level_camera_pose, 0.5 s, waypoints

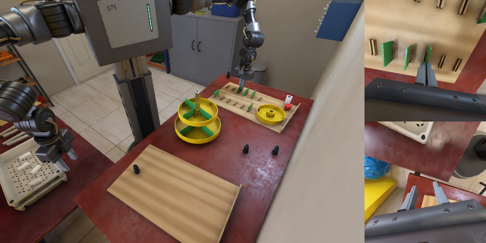R -438 538 388, 0 100 0, 11 0 99, 40. L 344 637 998, 0 100 0, -74 0 67, 2. Base. Camera 679, -3 68 74, 100 5 0
R390635347500600500511500599040 L586659500500600500426500567002 B500500500

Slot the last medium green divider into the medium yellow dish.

L586654499500600500426500567000
